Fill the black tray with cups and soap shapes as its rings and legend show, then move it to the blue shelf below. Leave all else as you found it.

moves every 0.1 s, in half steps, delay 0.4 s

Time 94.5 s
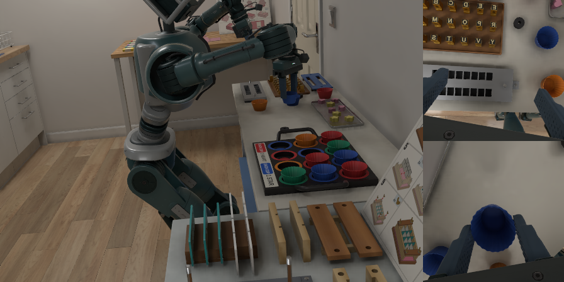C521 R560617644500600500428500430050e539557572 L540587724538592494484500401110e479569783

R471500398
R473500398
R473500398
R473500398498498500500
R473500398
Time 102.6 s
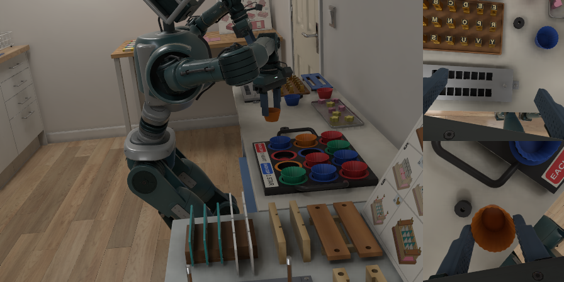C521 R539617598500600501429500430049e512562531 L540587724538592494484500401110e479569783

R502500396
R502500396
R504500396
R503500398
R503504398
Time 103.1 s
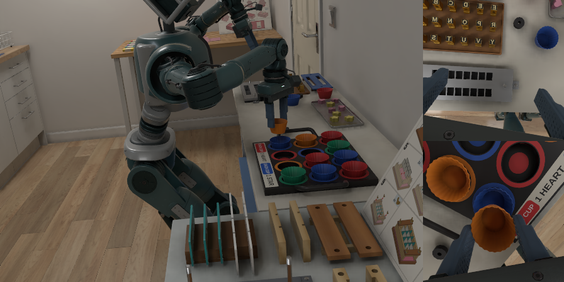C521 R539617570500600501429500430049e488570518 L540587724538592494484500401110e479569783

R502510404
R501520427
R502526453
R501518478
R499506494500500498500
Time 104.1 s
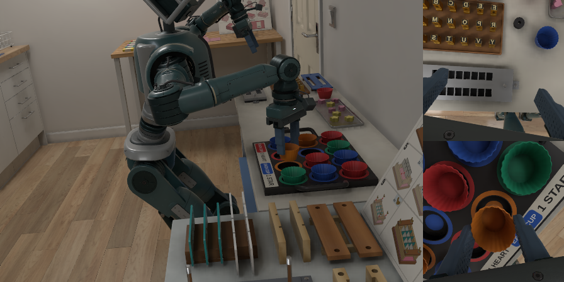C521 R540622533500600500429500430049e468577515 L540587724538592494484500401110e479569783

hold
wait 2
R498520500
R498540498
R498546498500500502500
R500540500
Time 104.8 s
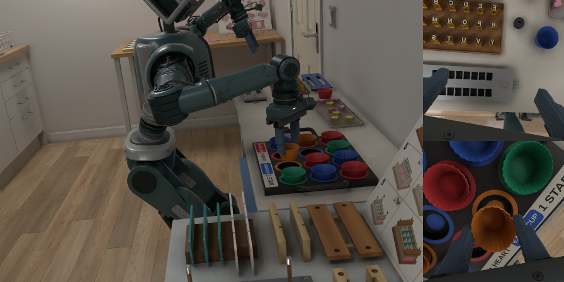C521 R540622533500600500429500430049e468577515 L540587724538592494484500401110e479569783

R500522500
R500506500
hold
hold
R500500500500500500540
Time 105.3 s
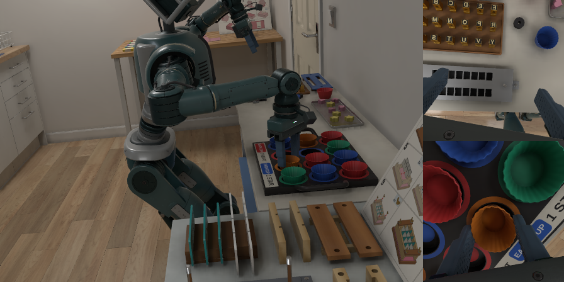C521 R540631533499600500429499430050e467578515 L540587724538592494484500401110e479569783

R500494500500500500540
R500474500500500500540
R501450504500500500540
R509430516498494498539
R518422532497486495500
R531438556497482493500
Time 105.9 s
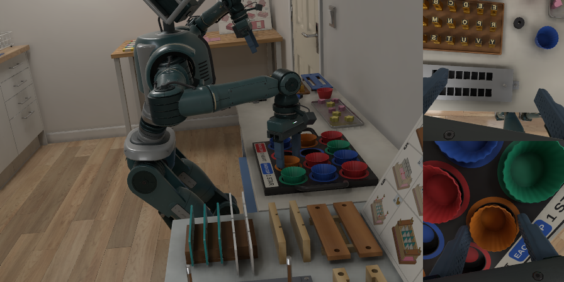C521 R539630533499600500429499430064e467578515 L540587724538592494484500401110e479569783

R541462576499480494500
R547482586499480494500
R548496590497480493500
R548502592497480493500e575476520
R550502594500480492500
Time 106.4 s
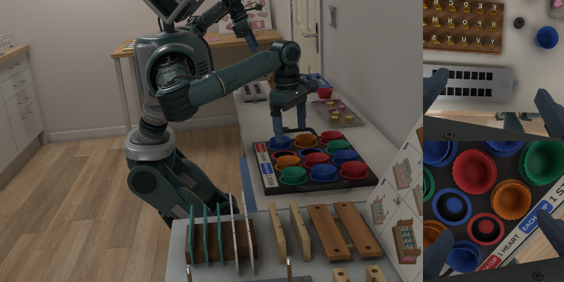C521 R545613542504600499436501423108e474575515 L540587724538592494484500401110e479569783

R550498592500480492500
R548500592499478494500
R548500592497478493500
R550500592498480491500
R550500592500480492500
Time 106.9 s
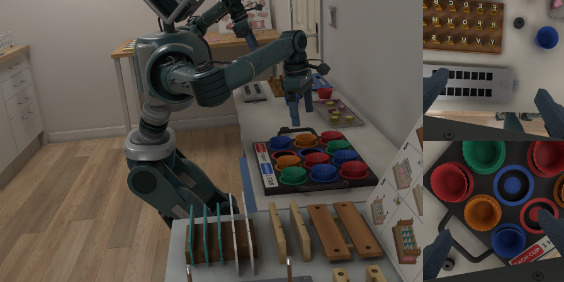C521 R558612567510599498452503412108e494570520 L540587724538592494484500401110e479569783

R550500592500480492500
R548500594500480492500e566486563
R548500594500478492500e562488566
R550498592498478491500e558490572
R550500592497480493500e554492575
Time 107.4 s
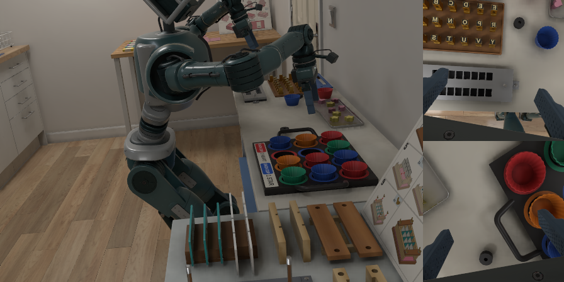C521 R571612592517599499471504404108e515566532 L540587724538592494484500401110e479569783

R550500592499480494500
R548500594500480492500
R548500594500480492500
R550500594500478492500
R550500592498478491500
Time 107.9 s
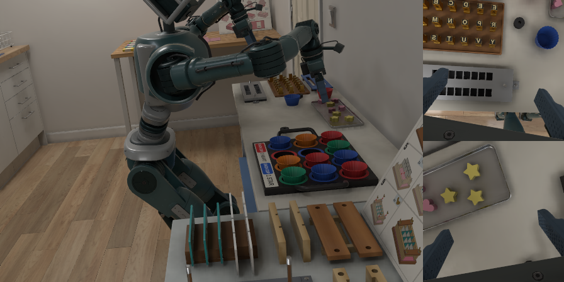C521 R584612618523597501490503401108e532563551 L540587724538592494484500401110e479569783

R548500592498480491500
R548500592500480492500
R547502588500480492500
R538508571499486494500
R526512551501492496500
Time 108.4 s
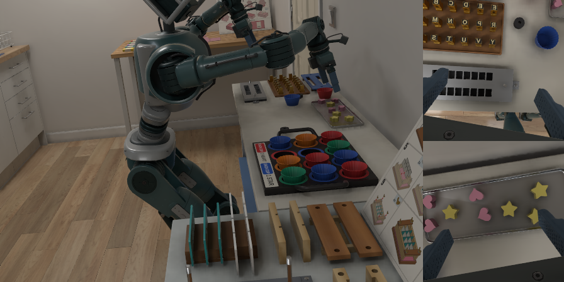C521 R597612643529595504510501401108e542564575 L540587724538592494484500401110e479569783

R513508523500496498500
R505502505
hold
hold
hold
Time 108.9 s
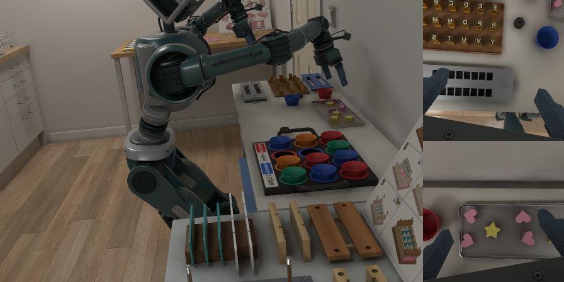C521 R607613662533594508523500403108e544566598 L540587724538592494484500401110e479569783

hold
hold
R500500498
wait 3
B500502500
B500506500
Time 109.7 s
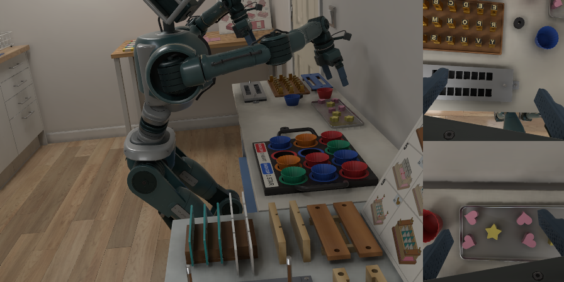C521 R607613662533594508523500403108e544566599 L540587724538592494484500401110e479569783

B500513500
B500520500
B500526500
B500530500
B500532500
B500534500
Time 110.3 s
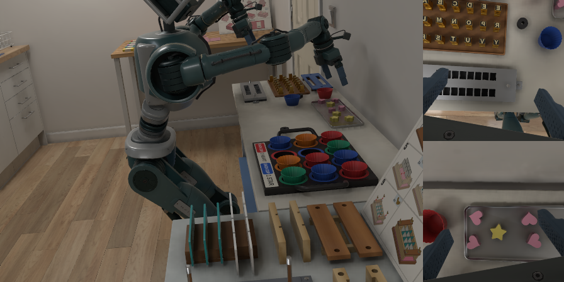C521 R607613666533594508523500403108e544566601 L540587727538592494484500401110e479569786

B500534500
B500532500
B500529500
B500525500
B500520500
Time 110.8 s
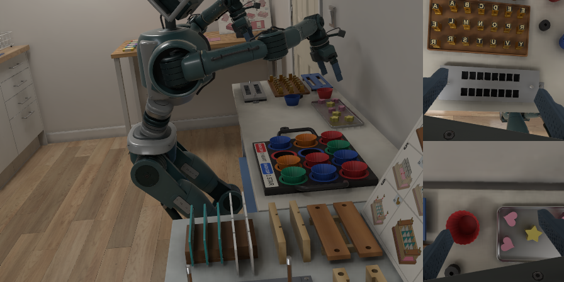C521 R607613683533594508523500403108e544566617 L540587745538592494484500401110e479569802

B500514500
B500507500
hold
hold
R500520500501514496500 B500500500
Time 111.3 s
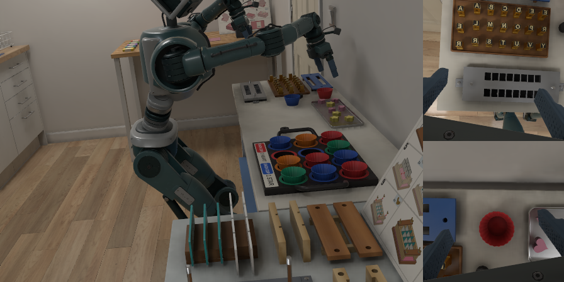C521 R607613697533594508523500403108e544566632 L540587759538592494484500401110e479569817

R500538502502528492500
R500548502502532490500
R498542500502530492500
R498526500501518496500
R500508500500506498500
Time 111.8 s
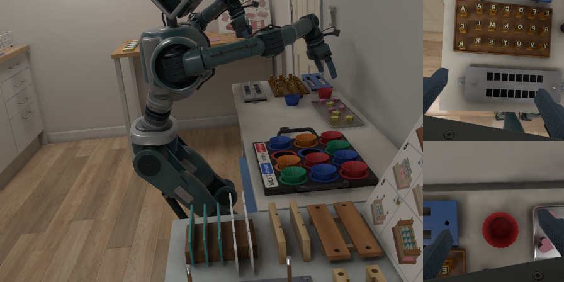C521 R607616698536593506516500401108e544567634 L540587760538592494484500401110e479569819

hold
hold
R493514494
R486530489498500500500
R486540489
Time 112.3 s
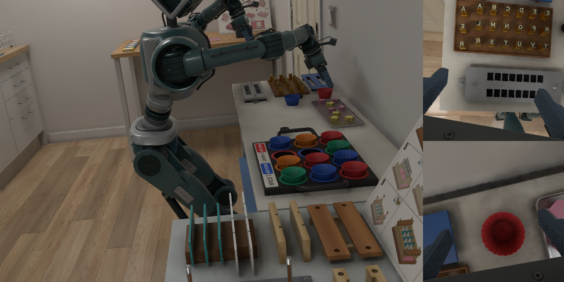C521 R607623698541591500499501400108e544570635 L540587760538592494484500401110e479569819

R493536494
R497522497
R498508500
hold
hold
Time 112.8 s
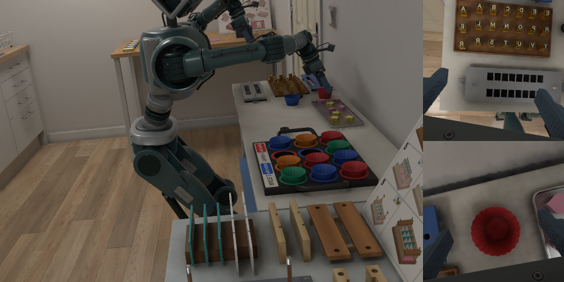C521 R605630696541591499499500400108e544572633 L540587760538592494484500401110e479569819

R500500500500500502460
R500500500500500502460
R500500500500500500460
R500500500500500500460
R500500500500500500461
hold
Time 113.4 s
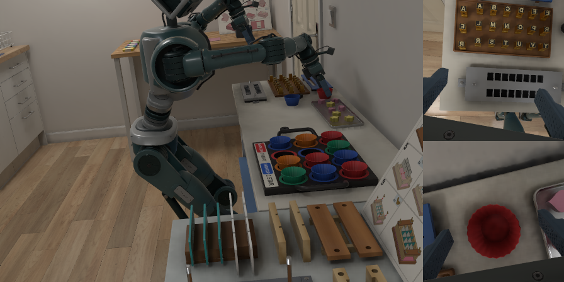C521 R604632696541591499499500400105e544573632 L540587760538592494484500401110e479569819

hold
hold
hold
hold
R500486500
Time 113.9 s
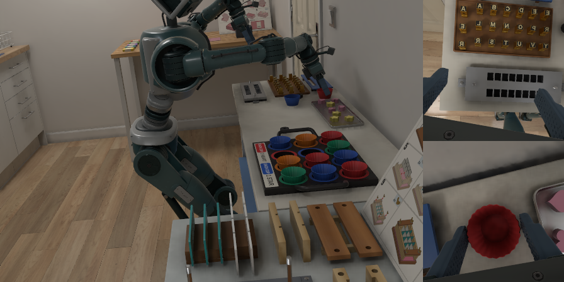C521 R604632696540591499499500400061e544573632 L540587760538592494484500401110e479569819

R502464500
R496444489
R486436468500504500497
R478444442500510500500
R468464422500514500500
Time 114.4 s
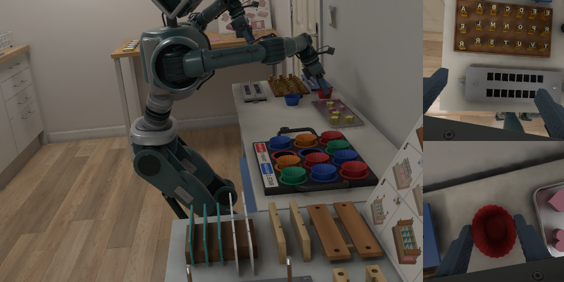C521 R604631696540592499499500400051e544573632 L540587760538592494484500401110e479569819

R460482408500514500500
R457494403500514502500
R458500401498516502500
R458502401498516502500
R458502401500516500500
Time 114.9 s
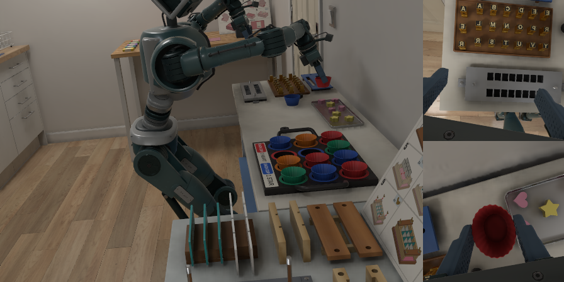C521 R600617685541591497493500400050e543564620 L540587760538592494484500401110e479569819

R458500401500516500500
R458500401500516502500
R457500403498516502500
R457502403498516502500
R457500403500514500500
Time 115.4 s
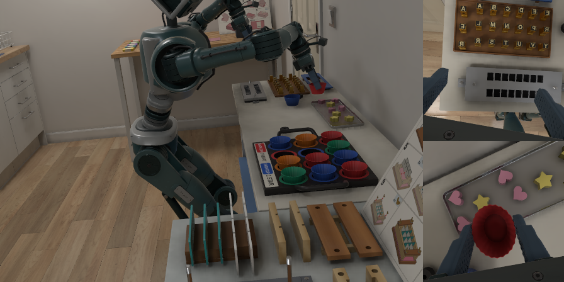C521 R589616659540591492479500402049e536563595 L540587760538592494484500401110e479569819

R457500403500514500500
R457500403500516502500
R457500403500516502500
R457500405498516500500
R457500405498516500500
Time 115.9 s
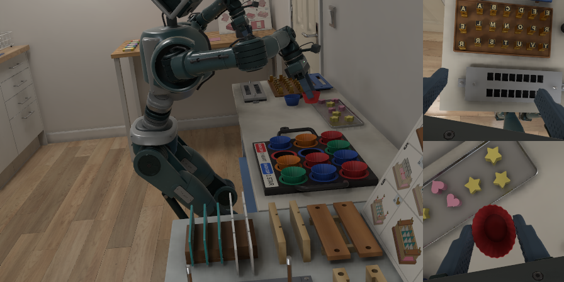C521 R577616632538591486465500406049e521564574 L540587760538592494484500401110e479569819

R457500403500514502500
R457498403500514500500
R457498403500516500500
R459498405498516500500
R459500405498516500500
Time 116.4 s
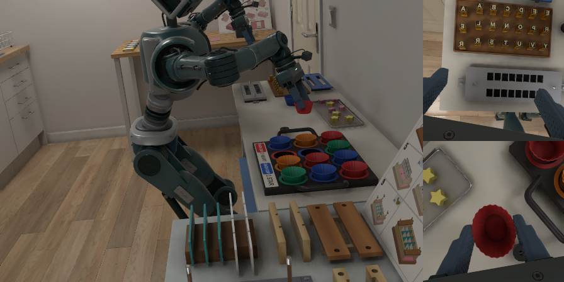C521 R565616606536591480452500412049e499569558 L540587760538592494484500401110e479569819

R457500405500516502500
R457500403500514502500
R457502405500514500500e426526503
R458508407498516500500e433528506
R466516421498514500500e447522507
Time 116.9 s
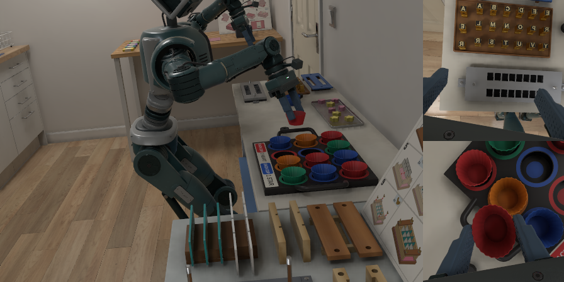C521 R554616579533591475440500420049e475575551 L540587760538592494484500401110e479569819

R477528446500508500500
R488526471500504500500
R496514489
hold
hold
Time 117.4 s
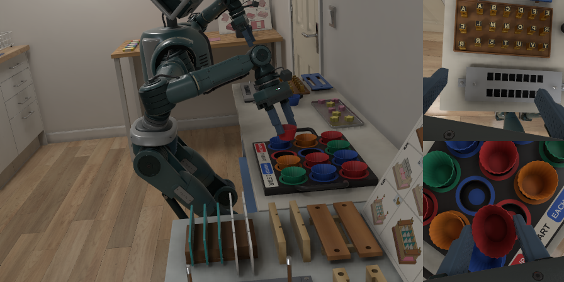C521 R543617555529591471430499429049e456582551 L540587760538592494484500401110e479569819

hold
hold
hold
R500500502
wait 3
R498520500
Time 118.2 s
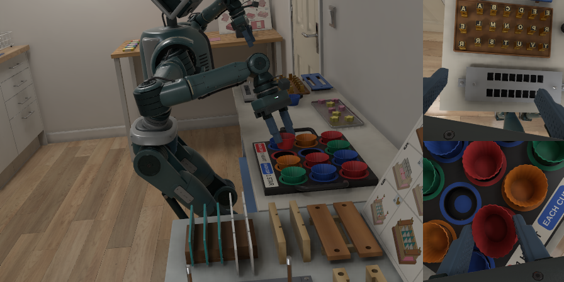C521 R541621551528591471429499430049e453582552 L540587760538592494484500401110e479569819

R494542499
R496548499
R498538500
R500522500500500498500
hold
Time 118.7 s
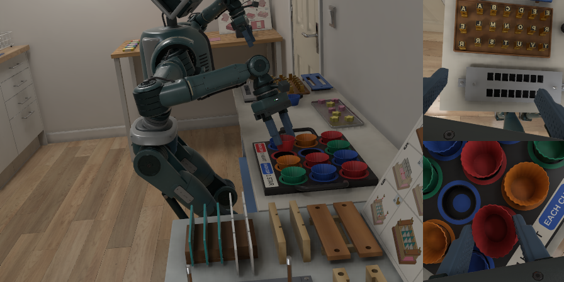C521 R541624551528591471429499430049e453582552 L540587760538592494484500401110e479569819

hold
hold
R500498500500500500540
R500494502500500500540
R501478504500500500540
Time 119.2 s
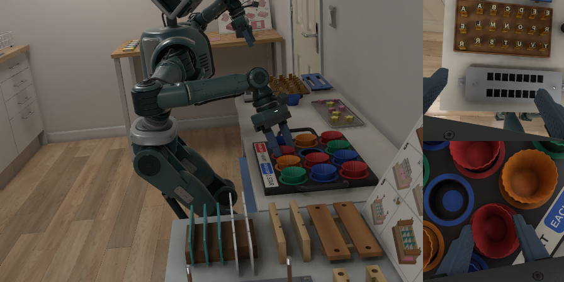C521 R540631551529591471429500430049e451582552 L540587760538592494484500401110e479569819

R504464511500500500540
R510464539502500502540
R515472566503500505500
R520486588505500505500
R522496597507500506500
R522500599507500508500
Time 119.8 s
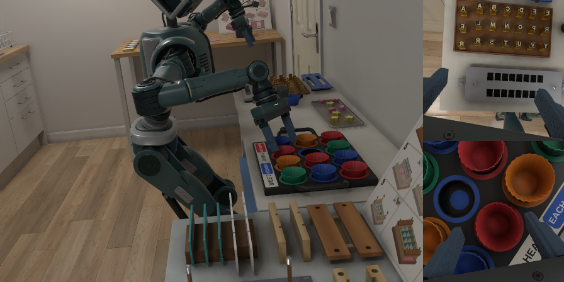C521 R541625553529591471429500430082e452582552 L540587760538592494484500401110e479569819

R524500601507500508500
R524502601507500508500e590476509
R524502601509500506500e589470515
R522500601509500506500
R524500601507500508500
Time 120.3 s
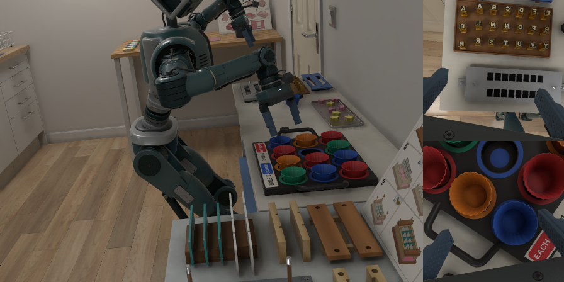C521 R546622577523594475429499430108e468577550 L540587760538592494484500401110e479569819

R524502601507500508500
R524500601509500506500
R522500601509500506500
R524500601507498506500e584482557
R524502601507498506500e579478564
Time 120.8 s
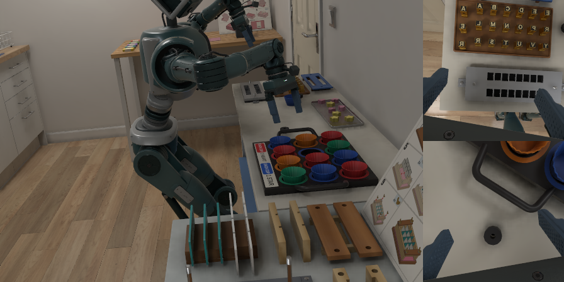C521 R553623605517597481428499430108e494570556 L540587760538592494484500401110e479569819

R524500599509500506500
R524500599509500508500
R524500601507500508500
R524500601507500506500
R524500601509500506500
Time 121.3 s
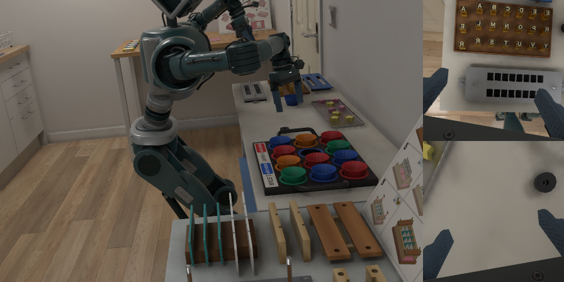C521 R559623633512599488429500430108e518565571 L540587760538592494484500401110e479569819

R522500601509500506500
R522500601507500506500
R524502599507498506500
R523504595507498506500
R517512575505500503500
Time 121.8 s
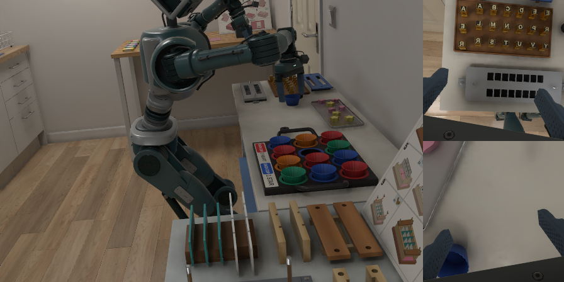C521 R565623660505600495428500430108e534564592 L540587760538592494484500401110e479569819

R512516552504500501500
R507512524
hold
hold
hold
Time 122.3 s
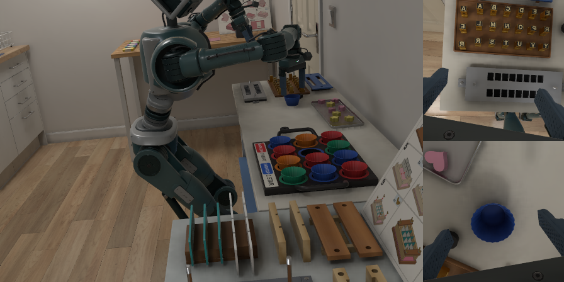C521 R570625684500600499429499430108e543567614 L540587760538592494484500401110e479569819

hold
R493514496500500500460e498498491
R488528491500500500460
R491530494500500500460
R497524497500500500460
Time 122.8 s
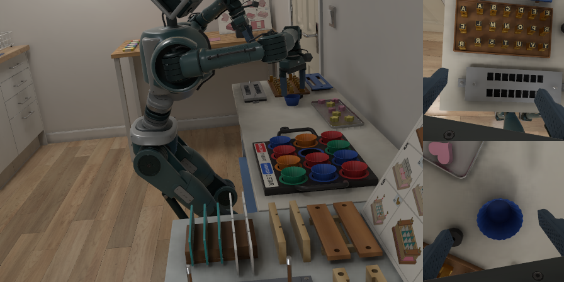C521 R571626686500600500429500430108e543568616 L540587760538592494484500401110e479569819

R500514500500500500463
hold
hold
hold
hold
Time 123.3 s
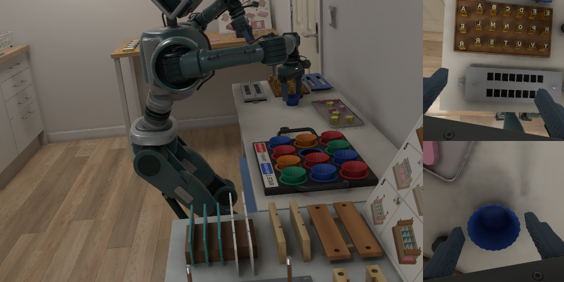C521 R569632685500600500429500430072e543570615 L540587760538592494484500401110e479569819

R500496500500500500492
R500476500
R499454496
R499440477
R495438454500500500490
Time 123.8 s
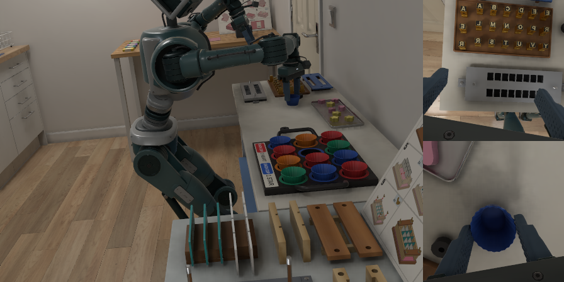C521 R569632685500600500429500430051e543570615 L540587760538592494484500401110e479569819

R496454434
R496482452
R498498481500500502503
hold
R500500502
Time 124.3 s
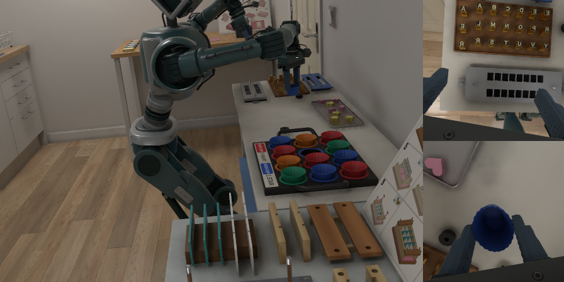C521 R569619678500600500429501430046e541564610 L540587760538592494484500401110e479569819

hold
R500500490
R499500467
R496498442
R493498417
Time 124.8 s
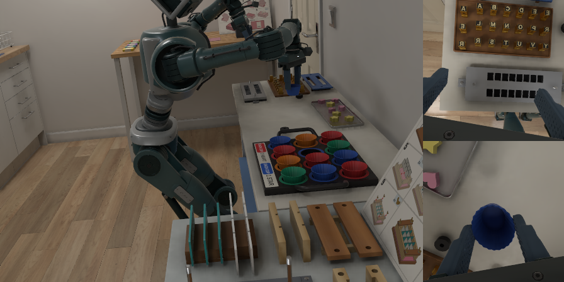C521 R568618674500600500429500430050e540564604 L540587760538592494484500401110e479569819

R490500402
R491500396
R492500394
R492500394
R489500396e437504431
